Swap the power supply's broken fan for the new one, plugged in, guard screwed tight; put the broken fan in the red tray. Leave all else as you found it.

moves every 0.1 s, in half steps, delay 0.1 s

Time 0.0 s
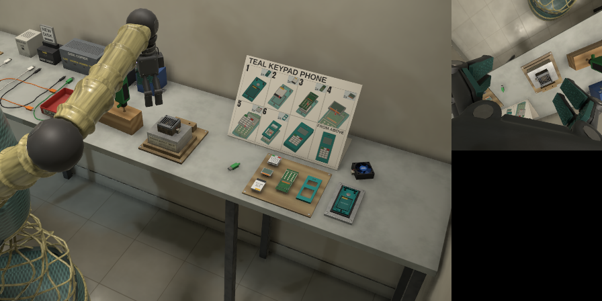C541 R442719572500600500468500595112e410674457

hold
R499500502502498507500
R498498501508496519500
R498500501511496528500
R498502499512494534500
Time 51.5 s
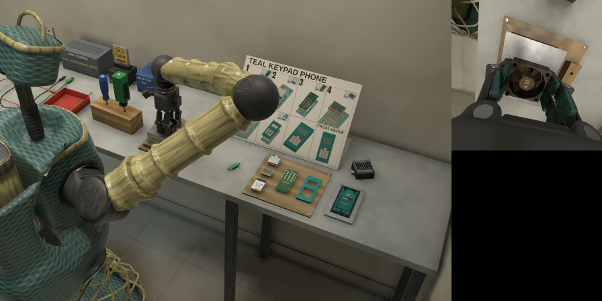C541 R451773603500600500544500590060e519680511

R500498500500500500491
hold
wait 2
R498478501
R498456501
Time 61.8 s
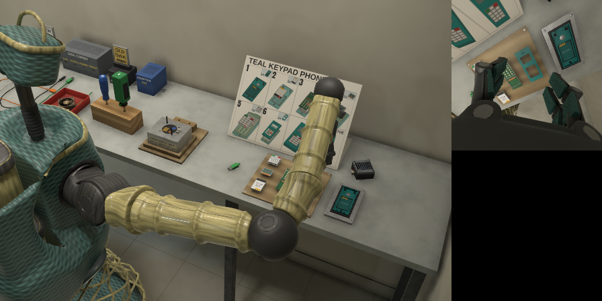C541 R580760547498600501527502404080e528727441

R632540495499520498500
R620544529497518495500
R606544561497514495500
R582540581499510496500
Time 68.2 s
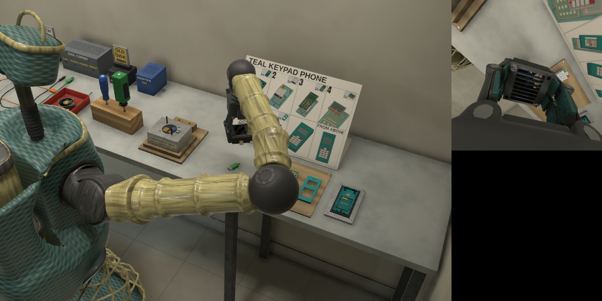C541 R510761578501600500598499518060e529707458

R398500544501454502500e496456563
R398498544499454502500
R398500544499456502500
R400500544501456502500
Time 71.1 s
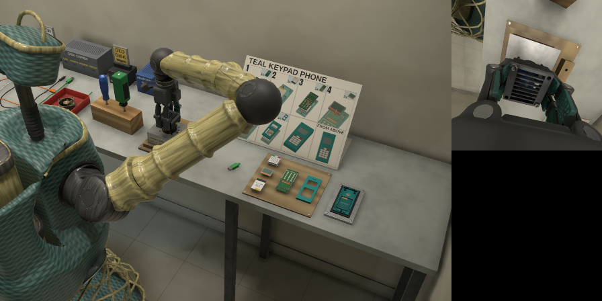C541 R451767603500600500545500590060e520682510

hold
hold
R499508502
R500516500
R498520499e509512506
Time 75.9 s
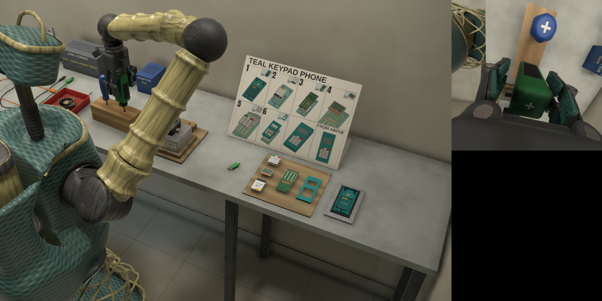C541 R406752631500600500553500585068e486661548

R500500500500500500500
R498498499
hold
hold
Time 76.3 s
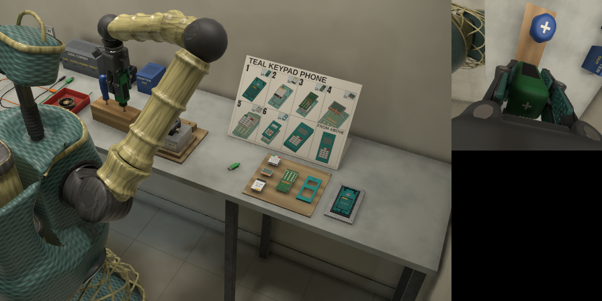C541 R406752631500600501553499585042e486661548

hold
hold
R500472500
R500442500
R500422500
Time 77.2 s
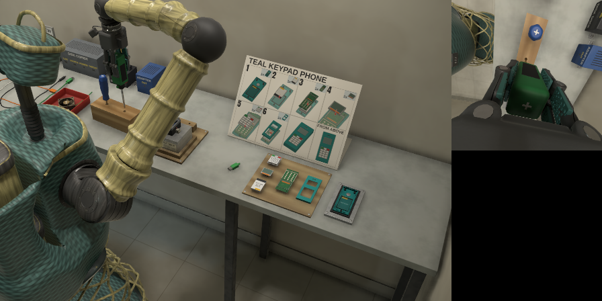C541 R407728630500600501553500585042e486657540

R557462473
R577478464
R587484461502500501500e554518429
R589486459e553522425
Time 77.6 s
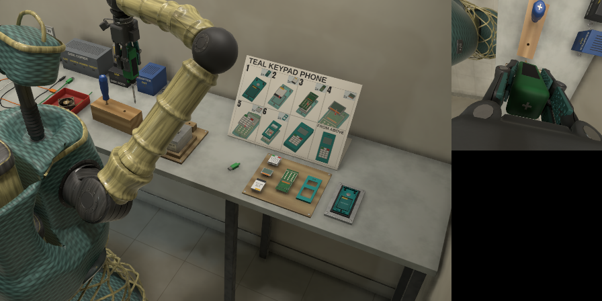C541 R423722623499600501553499585042e496660527

R589486459e552528429
R591488460500500500500e551532431
R591490460e547532430
R589494459500500500500
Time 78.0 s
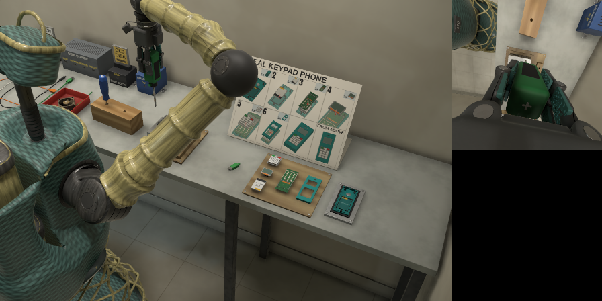C541 R441720615498600502553499585042e505665515

R582496462
R568502470
R547508479
R523508491501500498500
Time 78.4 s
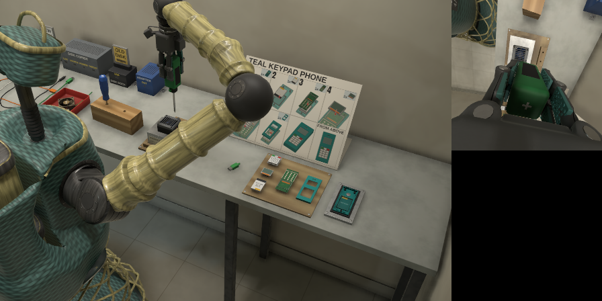C541 R457721607498600503553499585042e514673502

hold
hold
hold
R497504497
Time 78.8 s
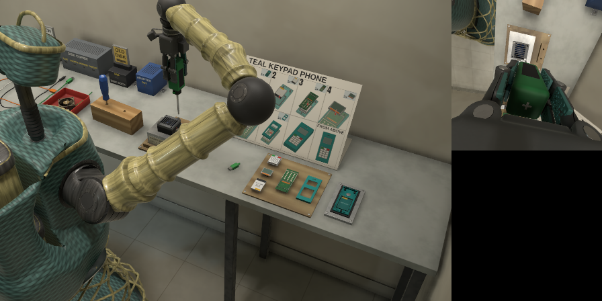C541 R459722607499600503553498585042e515674499

R495512497
R496516499
R500514500
R500514500
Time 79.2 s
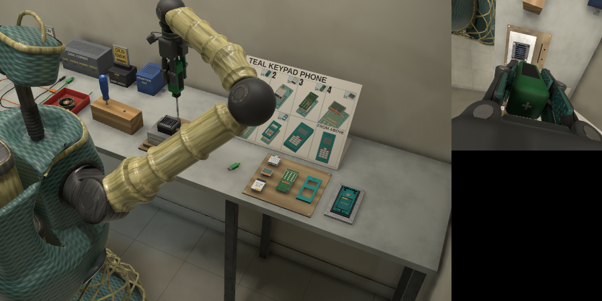C541 R458725606499600503553498585042e516675499

R498512499
R498510501
hold
hold
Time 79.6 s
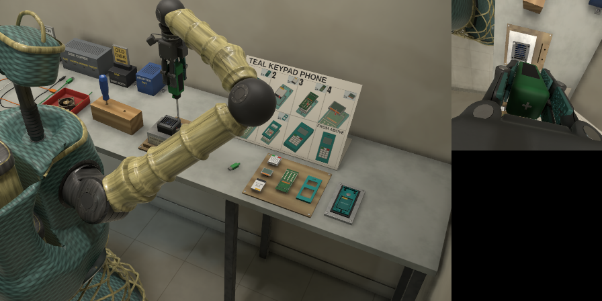C541 R458725606499600503553498585042e516675500

R500512500
hold
hold
hold
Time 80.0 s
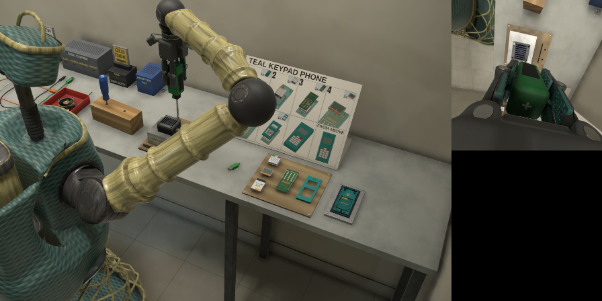C541 R458726606499600503553498585042e516675499

hold
hold
hold
hold
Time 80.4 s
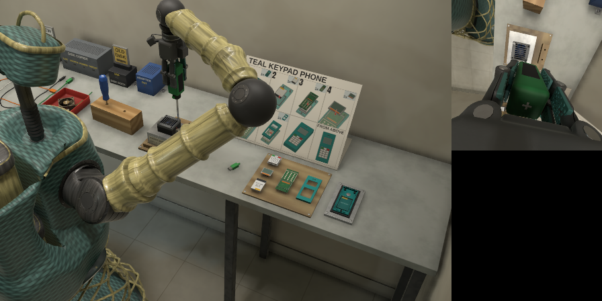C541 R458726606499600503553498585042e516675499

hold
R499510502
hold
hold
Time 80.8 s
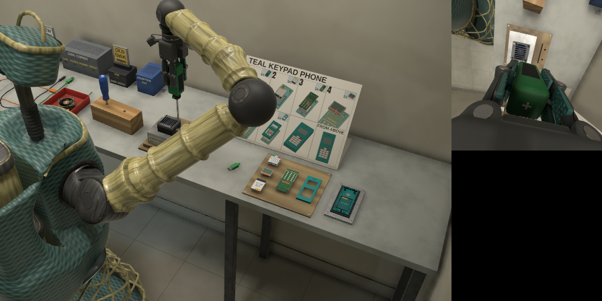C541 R458726606499600503553498585042e516675500

R500510500
hold
hold
R499510502
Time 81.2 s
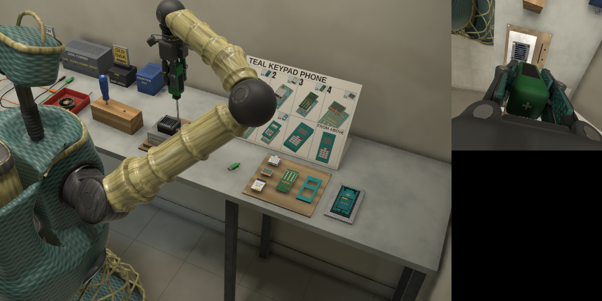C541 R458726606499600503553498585042e516675499

hold
hold
R500510500
hold
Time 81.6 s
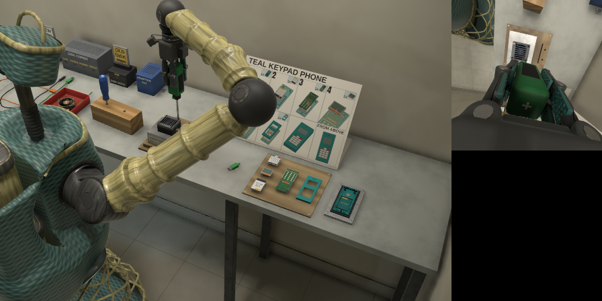C541 R458726606499600503553498585042e516675499

hold
hold
R499510502
hold
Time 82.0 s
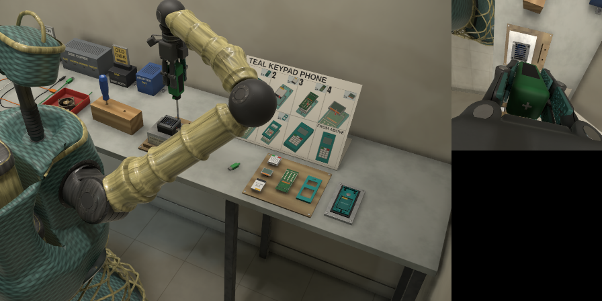C541 R458726606499600503553498585042e516675499

hold
hold
R500510500
hold
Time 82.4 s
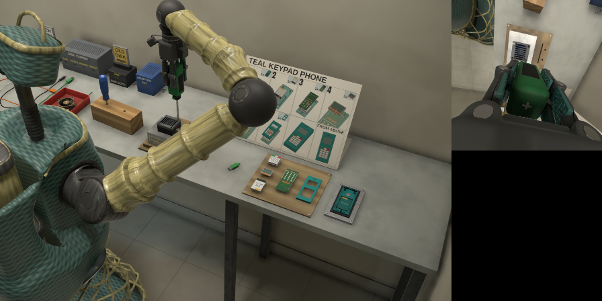C541 R458727606499600503553498585042e516675500

hold
hold
hold
hold
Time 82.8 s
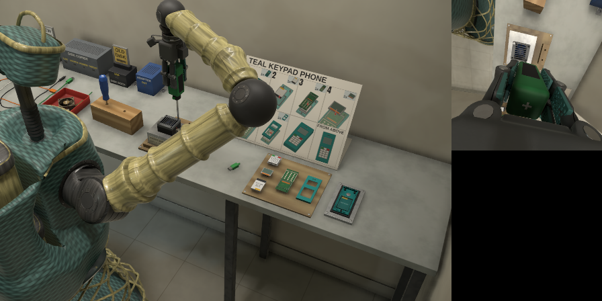C541 R458727606499600503552498586042e516676500

hold
hold
hold
hold
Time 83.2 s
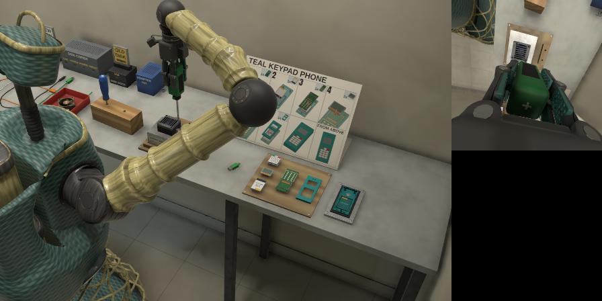C541 R458727606499600503551498586042e516676500

R500504500499502502500
R499500502499498502500
R499496502500492500500
R498490499500488500500
R498472499502492501500
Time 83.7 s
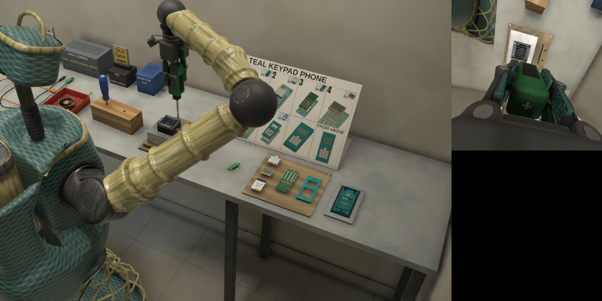C541 R459726606498600502547499588042e517676500

R494460498
R483466494
R470482490
R450496485
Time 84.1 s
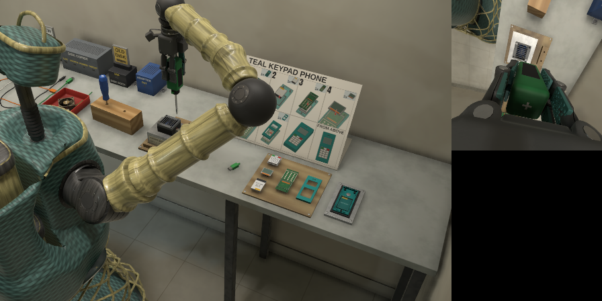C541 R456720605498600503545498589042e515674499

R439504482
R443506481
R456504485
R475502492
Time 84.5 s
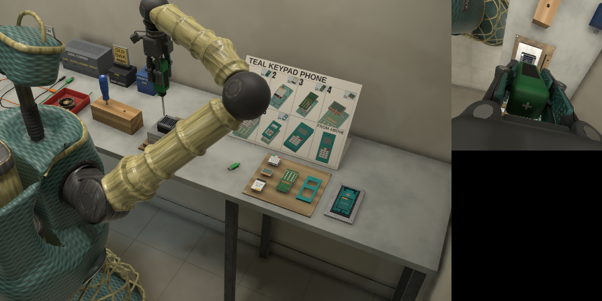C541 R444721602499600503545498589042e511670500

hold
hold
hold
R499506498
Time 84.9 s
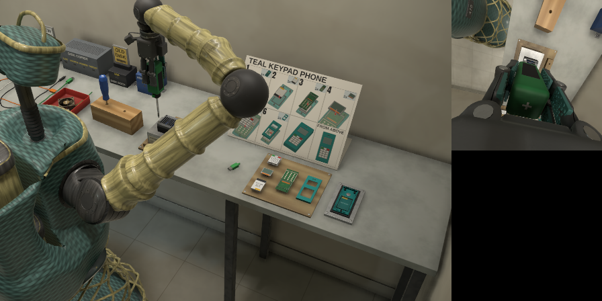C541 R442721601498600503545498589042e511670501

R497514497
R497516497
R498514499
R500514500
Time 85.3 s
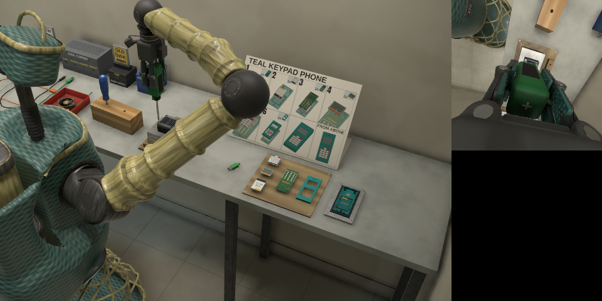C541 R442724600498600503545498589042e512670501

R500514500
hold
hold
hold
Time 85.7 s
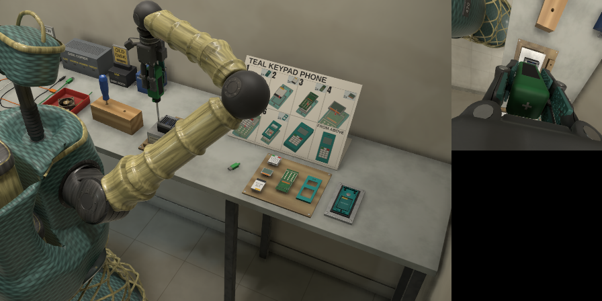C541 R442725600499600503545498589042e512670501

hold
R500512500
hold
hold
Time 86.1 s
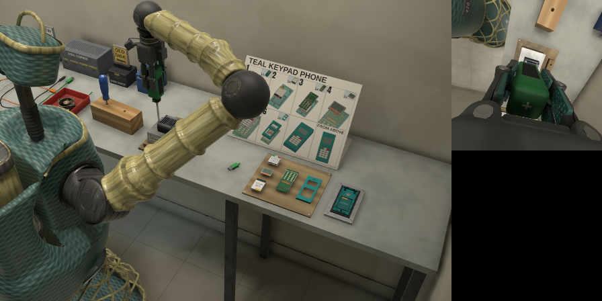C541 R442726600499600503545498589042e512670501

hold
hold
hold
hold
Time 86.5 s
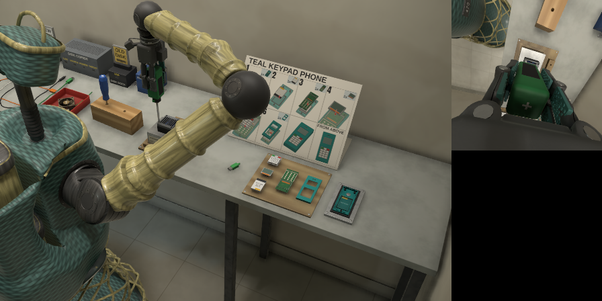C541 R442726600499600503545498589042e512670501

R499510502
hold
hold
hold
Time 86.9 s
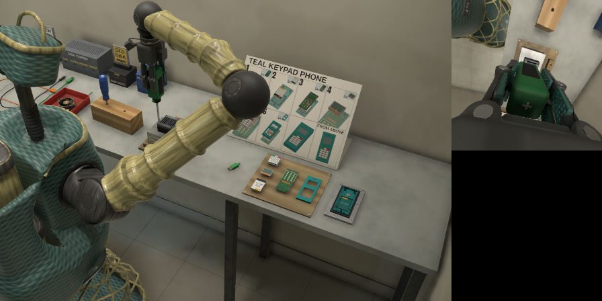C541 R442726600499600503545498589042e512670501

R500510500
hold
hold
hold
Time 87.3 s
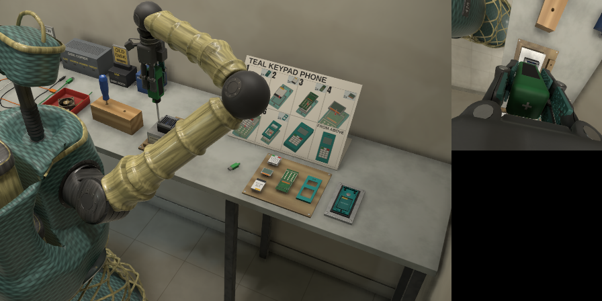C541 R442726600498600503545498589042e512671501

R499510502
hold
hold
R500510500
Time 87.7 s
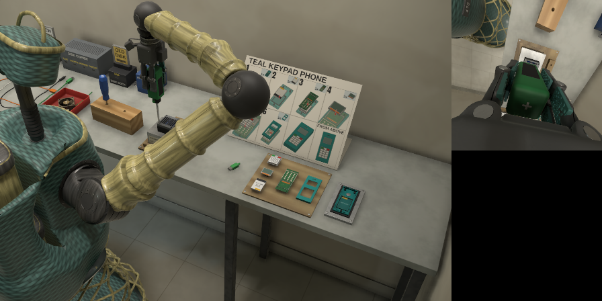C541 R442726601498600503545498589042e512671501

hold
hold
hold
R499510502
